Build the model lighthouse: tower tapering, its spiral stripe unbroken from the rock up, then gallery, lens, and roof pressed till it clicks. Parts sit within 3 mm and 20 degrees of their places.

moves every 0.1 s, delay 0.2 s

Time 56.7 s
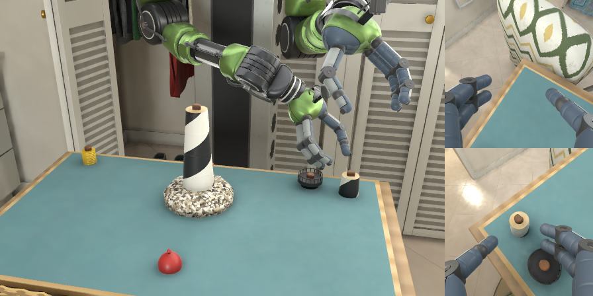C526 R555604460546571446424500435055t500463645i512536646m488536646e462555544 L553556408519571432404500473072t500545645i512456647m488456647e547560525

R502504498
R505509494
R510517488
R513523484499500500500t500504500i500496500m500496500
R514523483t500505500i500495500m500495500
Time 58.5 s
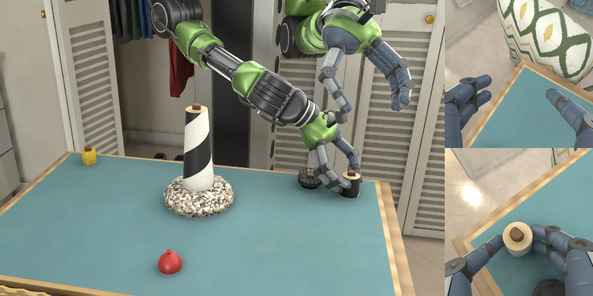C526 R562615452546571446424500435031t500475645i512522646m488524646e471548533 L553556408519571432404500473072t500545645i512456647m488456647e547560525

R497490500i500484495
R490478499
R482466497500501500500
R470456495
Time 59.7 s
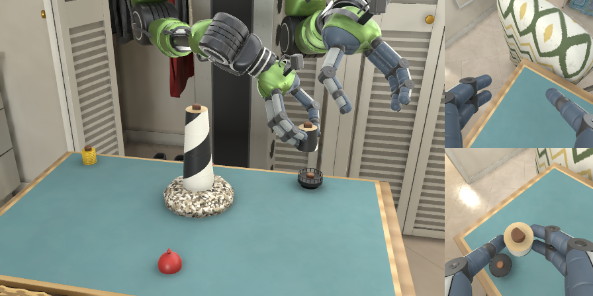C526 R535585446544571445422500437029t500476644i512522646m488523646e457555542 L553556408519571432404500473072t500545645i512456647m488456647e547560525

R438460491
R438461492500502501500
R439464493
R444469495
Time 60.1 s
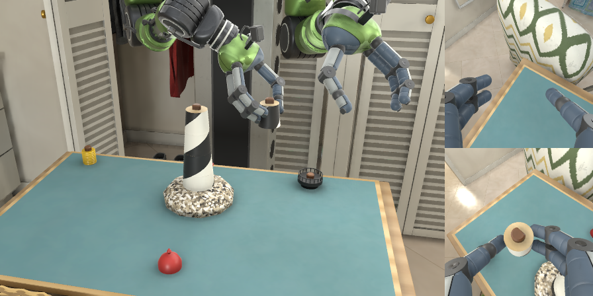C526 R516572443542571444421499439029t500476644i512522646m488523646e451556542 L553556408519571432404500473072t500545645i512456647m488456647e547560525

R451476497500501501500
R462484500
R473491502
R484496503
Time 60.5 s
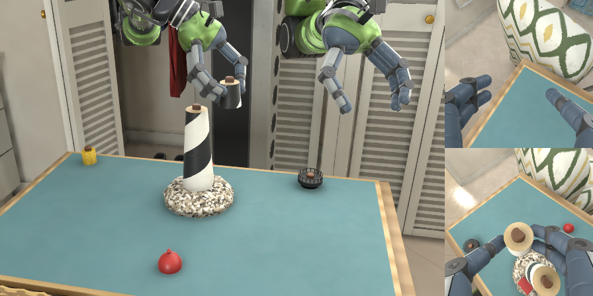C526 R499562441541572444420499440029t500476644i512522646m488523646e447556541 L553556408519571432404500473072t500545645i512456647m488456647e547560525

hold
hold
hold
hold
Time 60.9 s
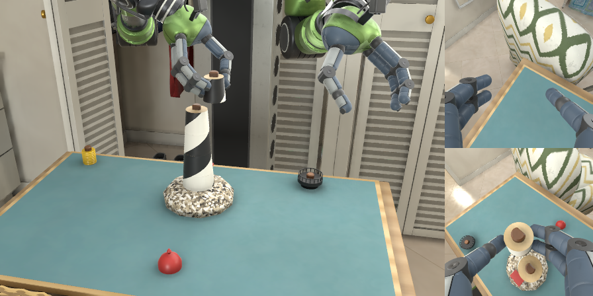C526 R494561442541572444420498440029t500476644i512522646m488523646e446556541 L553556408519571432404500473072t500545645i512456647m488456647e547560525

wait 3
R499501501
hold
hold
R496500504
R493500506500501500500
R488500509500501501500
R485502511
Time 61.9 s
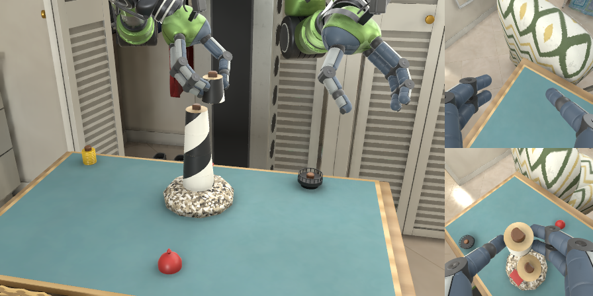C526 R494561442541572444420498440029t500476644i512522646m488523646e445556541 L553556408519571432404500473072t500545645i512456647m488456647e547560525

R484503512500501501500
R485504512
R487505510
R490506508
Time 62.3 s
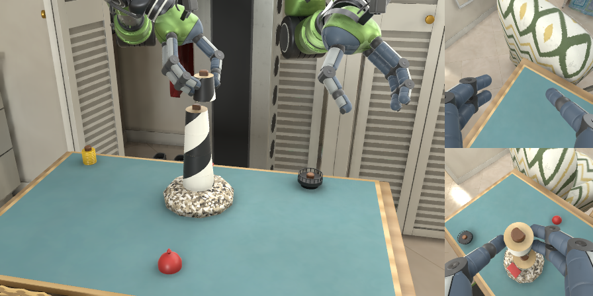C526 R489561445539572443419498441029t500476644i512522646m488523646e444557544 L553556408519571432404500473072t500545645i512456647m488456647e547560525

R493507505
R496507504
R498508503
R499508502
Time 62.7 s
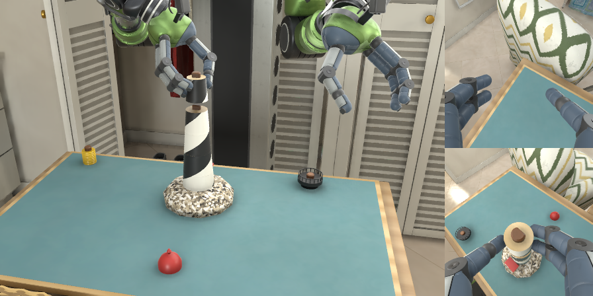C526 R486563447539572443419497441029t500476644i512522646m488523646e443557547 L553556408519571432404500473072t500545645i512456647m488456647e547560525

R499508501
R500508501
R500508501
R500508501
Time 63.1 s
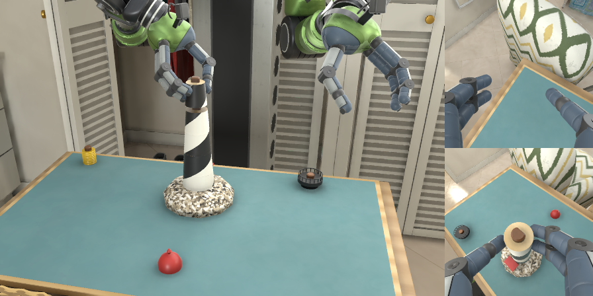C526 R486565447539573443419498441029t500476644i512522646m488523646e443558548 L553556408519571432404500473072t500545645i512456647m488456647e547560525

R500506501
hold
Rt500518494i500483494m500483494
hold
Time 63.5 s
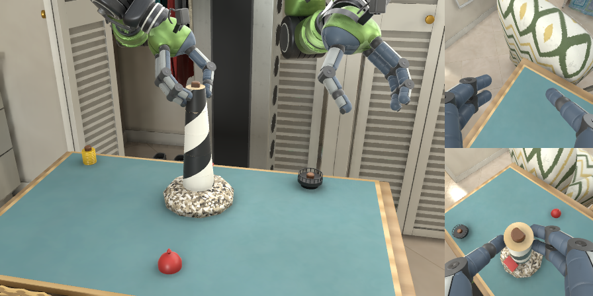C526 R486567447539572443419498441029t500476644i512522646m488523646e443558549 L553556408519571432404500473072t500545645i512456647m488456647e547560525

hold
Rt500510498i500492498m500491498 L500505503501498500500
Rt500501500i500500501m500500501 L499511506502495501500
Rt500499500i500502500m500502500 L497522515504490502500
R499501501t500498500i500503500m500503500 L494531525506485504500
Rt500496499i500503499m500503499 L490539537507481504500
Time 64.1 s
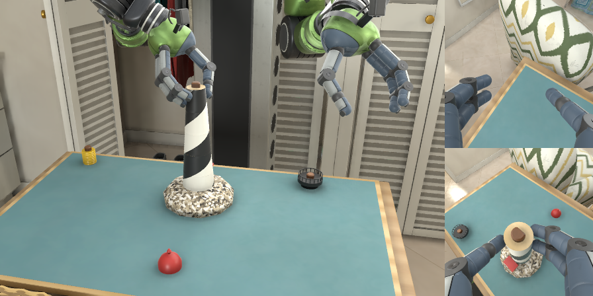C526 R486567447539572443419498441032t500475645i512523647m488524647e443558549 L553558409521572434405500470072t500545645i512456647m488456647e547560526

Rt500492500i500509500m500509500 L487542547508479505500
R499498503t500490501i500510500m500510500 L485543554507479504500
R498496504 L484541558506481503500
R495492508i500505500 L484540561504483502500
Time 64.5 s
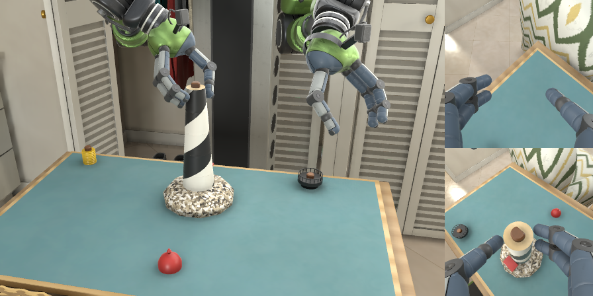C526 R486567447539573443419498441044t500469645i512529647m488530647e443558549 L550570420529578445412498452072t500545645i512456647m488456647e546560538

R490490512500501501500 L483539562503486502500
R482488520501504501500 L483538563502490501500
R473490527503509502500 L483537563501493501500
R464495534505514502500 L484537562
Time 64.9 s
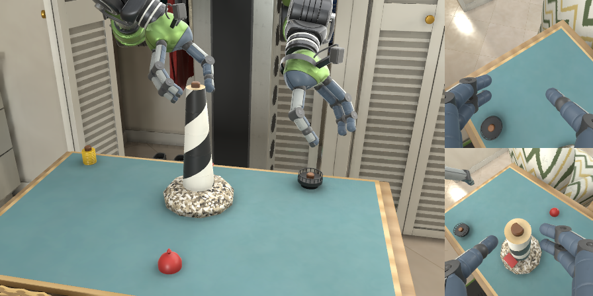C526 R484565449539573443419497442055t500463646i512536647m488536647e443558550 L545582438536581455423499437072t500545645i512456647m488456647e548557557

R458502538507519503500t500502500i500497500m500497500 L485537560500499500500
R454510539508521503500t500506499i500496500m500496500 L488537552501502500500
R453516538508523503500t500502500i500498500m500498500 L491534542501503499500
R453521537508523503500t500507499i500495499m500495499 L496529528
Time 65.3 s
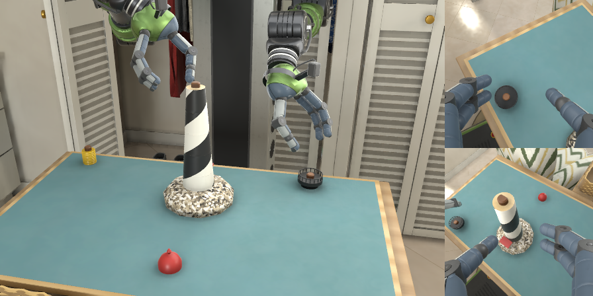C526 R473563459528577442411498454053t500464646i512535647m488535647e442559559 L540594457538582457426499433072t500545645i512456647m488456647e559550573

R454524536509524503500t500499500i500499500m500499500 L498523516
R454527535509523502500i500501500m500501500 L500515508500500500500
R454529533509524501500
R454531533509523501500i500501500m500501500 L500504501
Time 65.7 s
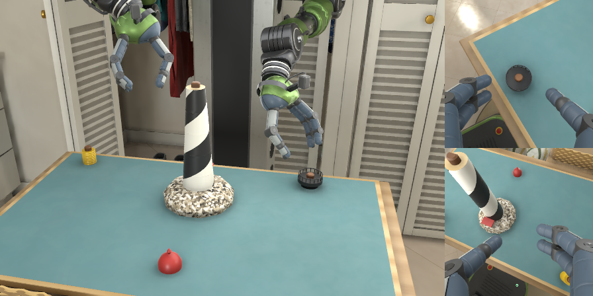C526 R458569471512582444403498477046t500468645i512531646m488531646e442560574 L539602466538582456424500435072t500545645i512456647m488456647e568545578

R455532531509524500500
R456535530509523500500
R456537529509524499500
R458539526509523499500
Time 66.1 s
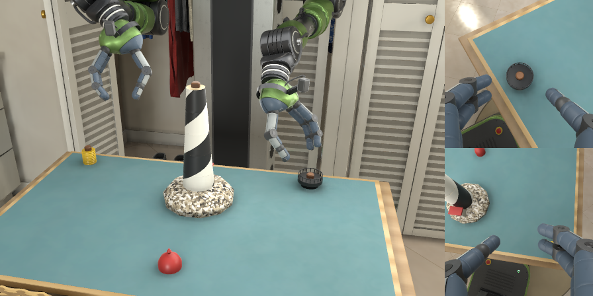C526 R443579481499587451400499502049t500466645i512533646m488533646e446558586 L539604467538582456424500435072t500545645i512456647m488456647e569545578

R461540524509522498500
R467539518507520498500
R474536513506517498500
R483530507505513499500
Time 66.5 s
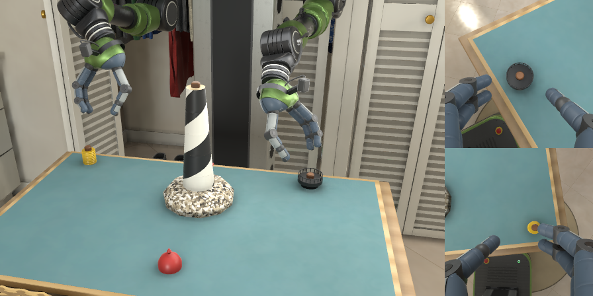C526 R430590489490592462403500526049t500466645i512533646m488533646e451556592 L539604467538582456424500435072t500545645i512456647m488456647e569545578

R490523503504509500500
R495514500502505500500
hold
hold
